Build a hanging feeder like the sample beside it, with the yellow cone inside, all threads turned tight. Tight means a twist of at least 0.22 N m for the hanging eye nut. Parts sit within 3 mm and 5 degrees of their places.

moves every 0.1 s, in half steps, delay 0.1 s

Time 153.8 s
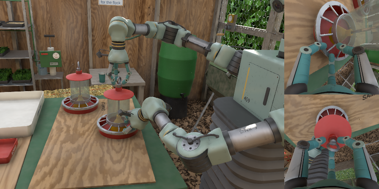C522 R472590509500600500566500575036t500474647i522513647m478513647e533538544 L487640491457569558459428556030t500523647i520488647m480489647e540603393

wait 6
R499500498
hold
hold
Li501491502
hold
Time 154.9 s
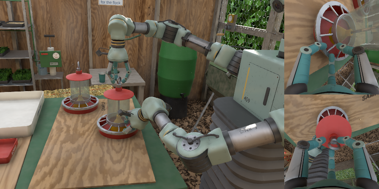C522 R472589508500600500566500575036t500474647i522513647m478513647e533537544 L487640491457569558459428556030t500523647i520488647m479488646e540603393

Lm493478502
hold
Ri491495500m509495500
hold
Lm494479503
Li502491502
Lm495479503
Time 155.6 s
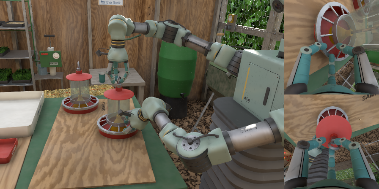C522 R472589508500600500566500575023t500474647i514508647m486508647e533537544 L487640491456569558459428556031t500523647i520488647m479488646e540603393

hold
hold
Li503491502
hold
Lm496479504
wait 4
R500498500500514500500
R498498501500534500500 Li501491502
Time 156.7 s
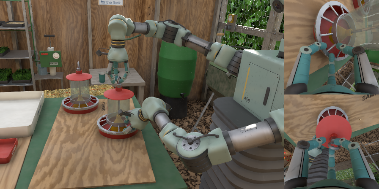C522 R472589508500600500567500574022t500474647i513508647m487508647e533537544 L487640491457569558459428556030t500523647i521488647m480489647e540603393

R497498503500562500500 Lm494479503
R498500505500588500500
R498500507500616500500
R498500507500638500500
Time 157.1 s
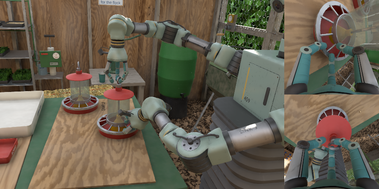C522 R472589509500600500590500544023t500474647i513508647m487508647e532539544 L487640491457569558459428556030t500523647i521489647m480489647e540603393

R499498509500652500500 Li501491502
R501498508500654500500m501497499
R503498508500636500500i498502500m502495498
R504498505500612500500i498503500m502494497 Li500491502
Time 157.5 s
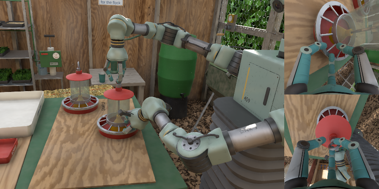C522 R472589511500600500595500468023t500474647i514507647m486509647e532541545 L487640491457569558459428556030t500523647i521489647m480489647e540603393

R503498503500592500500i497504499m503492496
R503498503500580500500i496504499
R503498503500576500500i496505499m503492497 Li500491501m494478502
R503496503500576500500
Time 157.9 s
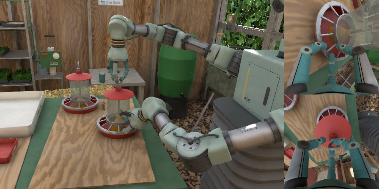C522 R472589511500600500571500430022t500474647i513508646m486506646e532543546 L487640491457569558459428556030t500523647i520489647m480489647e540603393

R504498501500576500500e493518498
R504498501500576500500
R504498501500576500500
R506496500500576500500
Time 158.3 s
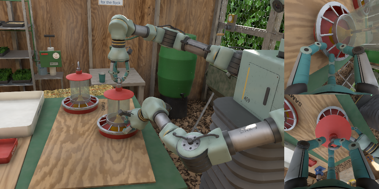C522 R473589512500600500538500408022t500474647i513508646m486506646e532545546 L487640491457569558459428556030t500523647i520488647m480488646e540603393

R506498500500576500500
R506498500500572500500i499500500m500501501
R504498499500560500500m501502501
R504498499500546500500i498503501m502501501 Lm495479503
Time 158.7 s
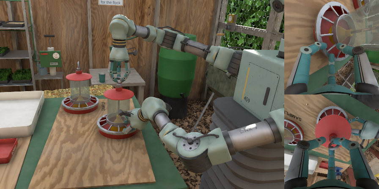C522 R473589512499600500502500400024t500474647i515505647m486510647e532547547 L487640491457569558459428556030t500523647i520489647m480488646e540603393

R504498499499536498500i495506500m503498500
R503498497500530500500i493509500m504494498
R501498497500526500500i492511499m505489496
R501498497502528499500
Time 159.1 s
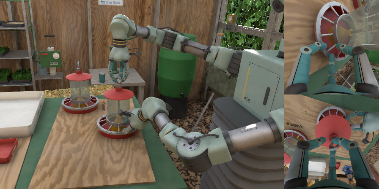C522 R474589512500600500485500401024t500474647i514505647m486512648e532547547 L487640491456569558459428556030t500523647i520488647m480488646e540603393

R501498497502540499500
R503498497500552500500
R503498497500552500500i498504499m502494497
R501498497500544500500i498507499m503491496
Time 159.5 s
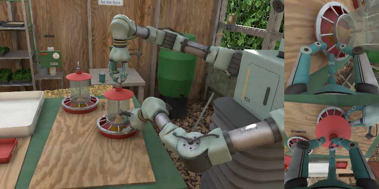C522 R474589512500600500463500407024t500474647i514504647m485512648e532548547 L487640491456569558459428556030t500523647i520488647m480488646e540603393

R501498497500534500500i497511498m503488495 Li499491501
R501498497500530500500i496513499m504484494
R502498499500528500500i496513500m506481492
R502496499500526500500i497514502m508481492
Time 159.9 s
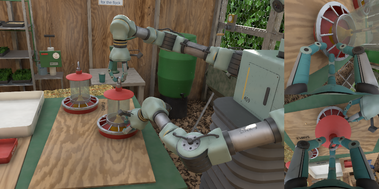C522 R474590511500600500449500414024t500474647i515503645m485511647e532549547 L487640491457569558459428556030t500523647i520488647m480488646e540603393

R502498499500498500500
hold
hold
hold
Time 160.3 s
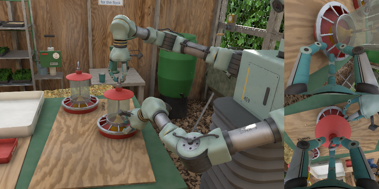C522 R474590511500600500449500414024t500474647i515503646m486510646e532549547 L487640491457569558459428556030t500523647i520489647m480488646e540603393

hold
R498498501500454500500 Lm495479504
R494498502500406500500
R492498501500362500500
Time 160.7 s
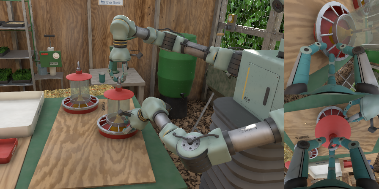C522 R474590511500600500465500406023t500474647i515506646m486508646e532548547 L487640491457569558459428556030t500523647i520488647m480489647e540603393

R491498499500352500500
R493496498500386500500i499500501m500503501
R496498499501430502500i500497501m499509503
Ri501494501m499515504
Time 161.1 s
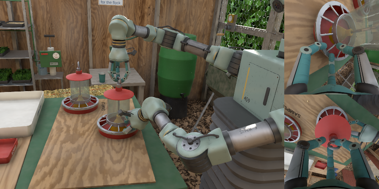C522 R473589512500600500529500404022t500474647i513509647m487506646e532545546 L487640491457569558459428556030t500523647i520488647m481489647e540603393

Ri500497500m499506502 Lm494478503
R501498497i500500499m500498500
Rm500494499 Lm493478503
Ri500502500 Li498491501
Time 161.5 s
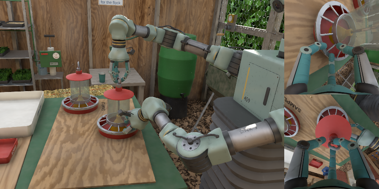C522 R473590512499600500533500406023t500474647i513507646m486510648e533545547 L487640491457569558459428556030t500523647i520488647m481489647e540603393

Rt500505500i505504500m495500499
Rt500496499i513508500m487506499
R500496500t500487500i519511500m481511500 Li499491501
R500488500t500478500i523513500m477513500 L502516495
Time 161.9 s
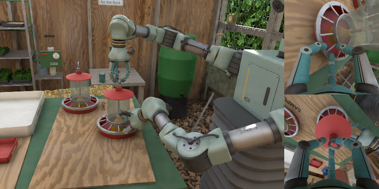C522 R473589511499600500533500406041t500470647i524514646m476514647e533545547 L487640491457569558459428556030t500523647i520488647m480489647e540603393

R502476499t500482500i518510500m482510500 L502506495
R508452497 L504484494
R520426495i505503500 L507456489
R548416492 L517434477m493481502
